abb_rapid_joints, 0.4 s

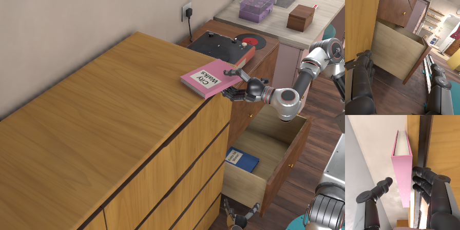R joints 143 2 -103 108 49 -88 -70, 556 104 911, 100 3 2, 2 -1 -100, 45, tips 0 -32 145, 23 31 147, 0 31 147, -23 31 147. L joints -8 19 -14 108 99 -58 28, 433 59 207, 25 -97 -7, -91 -25 33, 126, tips 0 76 145, 23 -74 147, 0 -74 147, -23 -74 147. Torso joints 261. Base. Camera 45 1255 1796, 42 -64 -65, -84 -55 0
T_ROB_R: MoveAbsJ [143.0,2.0,-103.3,107.6,49.1,-87.9,-70.0], vmax, fine, tool0;
T_ROB_R: g_MoveTo 44.8;
T_ROB_R: Set_thumb [0.0,-31.8,144.9];
T_ROB_R: Set_index [23.0,30.8,147.0];
T_ROB_R: Set_middle [0.0,30.6,146.9];
T_ROB_R: Set_ring [-23.0,31.0,146.8];
T_ROB_L: MoveAbsJ [-8.0,19.2,-14.1,107.9,98.6,-57.6,27.8], vmax, fine, tool0;
T_ROB_L: g_MoveTo 126.1;
T_ROB_L: Set_thumb [0.0,75.7,144.9];
T_ROB_L: Set_index [23.0,-74.1,146.5];
T_ROB_L: Set_middle [0.0,-74.1,146.5];
T_ROB_L: Set_ring [-23.0,-74.1,146.5];
Set_torso [260.9];
Set_base [0.0,0.0,0.0];

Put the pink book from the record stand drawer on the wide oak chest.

T_ROB_R: MoveAbsJ [144.8,2.4,-99.1,108.8,55.3,-89.9,-71.6], vmax, fine, tool0;
T_ROB_R: g_MoveTo 52.3;
T_ROB_R: Set_thumb [0.0,-36.2,144.9];
T_ROB_R: Set_index [23.0,33.9,147.0];
T_ROB_R: Set_middle [0.0,33.8,146.9];
T_ROB_R: Set_ring [-23.0,33.7,146.8];
